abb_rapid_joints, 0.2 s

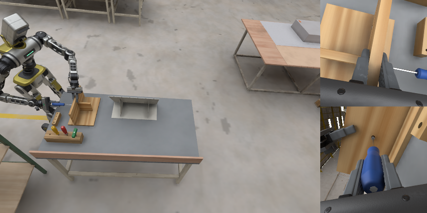R joints -29 23 -6 115 -16 8 -89, 404 -201 86, 94 33 -1, 16 -49 -86, 27. L joints 74 -4 -76 51 -98 57 -23, 566 -151 153, 19 -57 -80, -95 -32 0, 16. Torso joints 421. Base. Camera 1452 -892 1437, -12 60 -79, 94 31 10
T_ROB_R: MoveAbsJ [-29.3,23.2,-6.1,115.2,-15.6,7.9,-88.8], vmax, fine, tool0;
T_ROB_R: g_MoveTo 26.6;
T_ROB_L: MoveAbsJ [74.4,-3.9,-75.9,50.6,-98.3,57.0,-22.8], vmax, fine, tool0;
T_ROB_L: g_MoveTo 15.9;
Set_torso [421.3];
Set_base [0.0,0.0,0.0];

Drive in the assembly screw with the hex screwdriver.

T_ROB_R: MoveAbsJ [-28.6,22.8,-6.3,114.9,-15.8,7.4,-88.9], vmax, fine, tool0;
T_ROB_R: g_MoveTo 0.0;
T_ROB_L: MoveAbsJ [73.7,-4.4,-76.7,50.0,-98.7,56.8,-23.0], vmax, fine, tool0;
T_ROB_L: g_MoveTo 0.0;
